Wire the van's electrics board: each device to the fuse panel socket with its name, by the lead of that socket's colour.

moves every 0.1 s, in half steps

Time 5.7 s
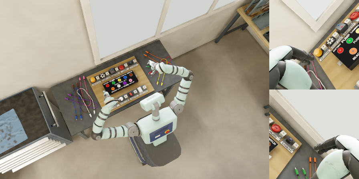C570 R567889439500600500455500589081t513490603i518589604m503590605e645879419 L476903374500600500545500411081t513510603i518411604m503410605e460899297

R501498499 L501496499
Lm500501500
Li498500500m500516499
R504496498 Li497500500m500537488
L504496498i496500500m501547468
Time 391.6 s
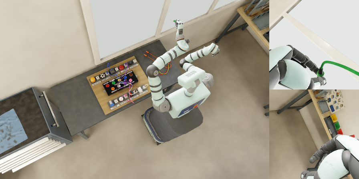C570 R723908488516597480579500561011t513523604i513555605m505537562e651917467 L602802493467529590499595469001t515470604i516451605m506462552e559819398

hold
hold
hold
hold
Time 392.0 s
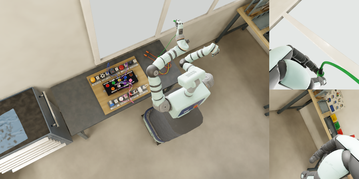C570 R723908488516597480579500561011t513523604i513555605m505537562e651917467 L602802493467529590499595469001t515470604i516451605m506462552e559819398

hold
hold
hold
hold
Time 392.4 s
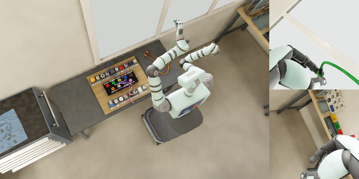C570 R723908488516597480579500561011t513523604i513555605m505537562e651917467 L602802493467529590499595469001t515470604i516451605m506462552e559819398

hold
hold
hold
hold
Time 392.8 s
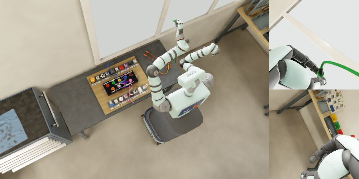C570 R723908488516597480579500561011t513523604i513555605m505537562e651917467 L602802493467529590499595469001t515470604i516451605m506462552e559819398

hold
hold
hold
hold
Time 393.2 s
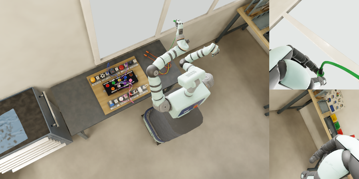C570 R723908488516597480579500561011t513523604i513555605m505537562e651917467 L602802493467529590499595469001t515470604i516451605m506462552e559819398

hold
hold
hold
hold
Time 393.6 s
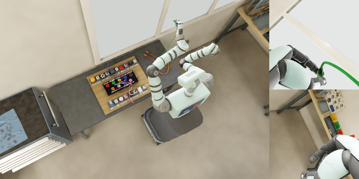C570 R723908488516597480579500561011t513523604i513555605m505537562e651917467 L602802493467529590499595469001t515470604i516451605m506462552e559819398

hold
hold
hold
hold
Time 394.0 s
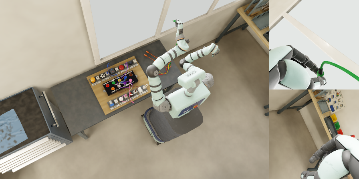C570 R723908488516597480579500561011t513523604i513555605m505537562e651917467 L602802493467529590499595469001t515470604i516451605m506462552e559819398

L482508487
L461520475
L434530462e435512468
L416542453499500499500e421516453
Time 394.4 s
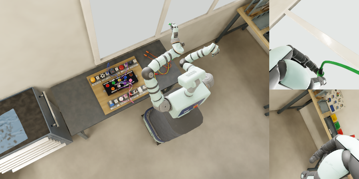C570 R723909488516597480579500561011t513523604i513555605m505537562e651917467 L591808488467529590499595470001t515470604i516451605m506462552e550820394

L410548448494502497500e417522443
L410552448487504496500e418526436
L414556449481504494500e423530430
L415560450477506490500e433532425
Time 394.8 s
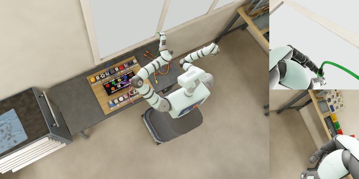C570 R723908488516597480579500561011t513523604i513555605m505537562e651916468 L572821477472539588502592460001t515470604i516451605m506462552e532826380

L420564454474506487500e441534425
L424568456475506486500e448538426
L427574458477506484500e457540428
L431578459475504483500
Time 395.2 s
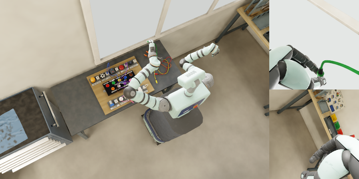C570 R723908488516597480579500561011t513523604i513555605m505537562e651917467 L555838468481557580509582444001t515470604i516451605m506462552e520834363

L433578461476504481500
L433580461478504480500
L433580461479502478500
L434580462478502477500
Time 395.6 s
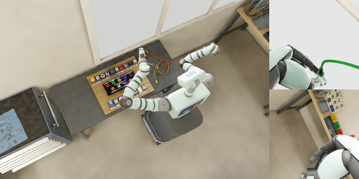C570 R723908488516597480579500561011t513523604i513555605m505537562e651917468 L540857459494571570519569431001t515470604i516451605m506462552e514844348

L434580462479502476500
L433580461482500475500
L433580461483498474500
L434582462483498471500
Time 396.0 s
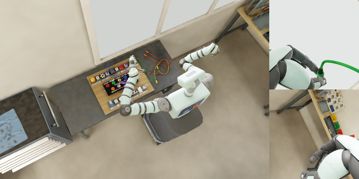C570 R723908488516597480579500561011t513523604i513555605m505537562e651917467 L525876451509580559532554422001t515470604i516451605m506462552e513852335

L434582462483498471500t501481492
L433582461486496471500
L433582461486496471500
L434582462487494469500
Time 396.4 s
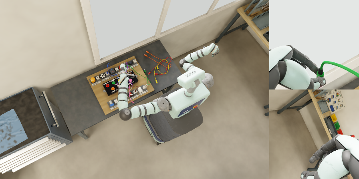C570 R723908488516597480579500561011t513523604i513555605m505537562e651917467 L510895442527582551544536418001t515470604i516451605m506462552e514856328

L437580462489494471500
L440574465490494472500
L456554474495494479500
L475530483498496487500
